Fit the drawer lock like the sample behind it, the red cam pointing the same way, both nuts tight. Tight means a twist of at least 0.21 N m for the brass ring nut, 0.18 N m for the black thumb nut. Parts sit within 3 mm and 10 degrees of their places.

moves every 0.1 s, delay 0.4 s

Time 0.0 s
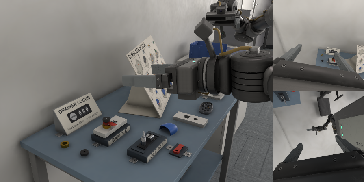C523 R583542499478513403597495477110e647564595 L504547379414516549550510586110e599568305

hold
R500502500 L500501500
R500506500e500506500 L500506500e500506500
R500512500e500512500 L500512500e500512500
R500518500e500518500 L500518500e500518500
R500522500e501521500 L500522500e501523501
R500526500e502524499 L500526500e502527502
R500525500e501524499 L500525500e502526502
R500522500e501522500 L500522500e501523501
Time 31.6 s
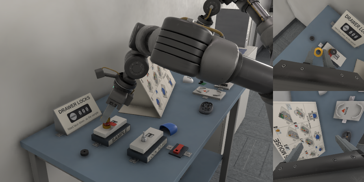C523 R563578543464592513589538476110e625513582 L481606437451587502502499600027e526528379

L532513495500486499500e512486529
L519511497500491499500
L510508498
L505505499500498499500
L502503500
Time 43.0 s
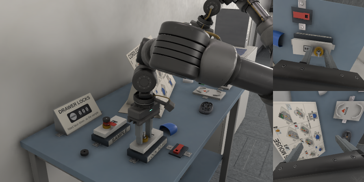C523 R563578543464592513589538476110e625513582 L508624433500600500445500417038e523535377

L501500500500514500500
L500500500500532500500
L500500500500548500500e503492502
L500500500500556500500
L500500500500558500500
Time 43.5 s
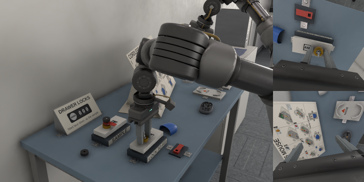C523 R563578543464592513589538476110e625513582 L508624433500600500439500421029e523535377

L500500500500559500500e503491503
L500500500500558500500
L501500500500558500500
L501500500500558500500e504491504
L501500500500558500500
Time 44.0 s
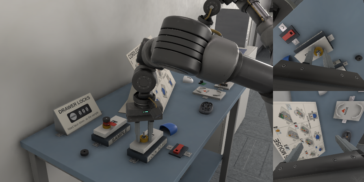C523 R563578543464592513589538476110e625513582 L508624433500600500400500504028e525531378

L501499500500559500500e500500500
L501499500500558500500
L501499500500559500500
L501499500500559500500e499502500
L501499500500558500500
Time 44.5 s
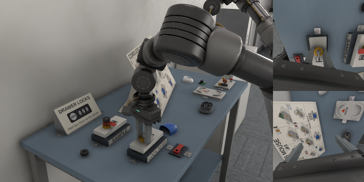C523 R563578543464592513589538476110e625513582 L508624433500600500445500583028e526527380

L501499500500558500500
L501499499500558500500e500500500
L501499499500558500500
L501499499500558500500
L501499499500557500500e499502499
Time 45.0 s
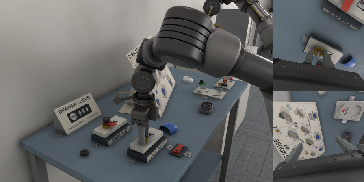C523 R563578543464592513589538476110e625513582 L508624433500600500554500584028e526528380

L501499499500558500500
L501499499500559500500
L501499499500559500500e501499500
L500499499500558500500e499503498
L500499499500557500500
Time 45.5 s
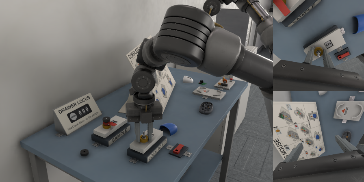C523 R563578543464592513589538476110e625513582 L508624433500600500600500496028e526528379

L500499499500558500500
L500499499500555500500
L500499499500536500500
hold
hold
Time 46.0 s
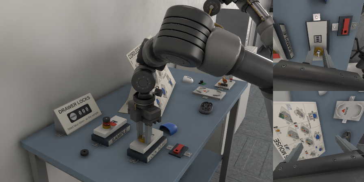C523 R563578543464592513589538476110e625513582 L508624433500600500546500411028e526527380

hold
L500499499500494500510
L500499499500485500500
L500499499500468500500
L500499500500452500500e498505497
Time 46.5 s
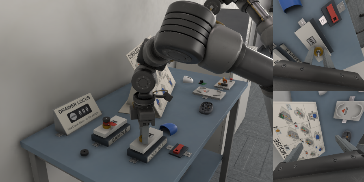C523 R563578543464592513589538476110e625513582 L508624433500600500516500401028e527526381

L500500501500444500500
L500500500500443500500
L500500500500442500500
L500500500500441501500e498506497
L500500500500441501500
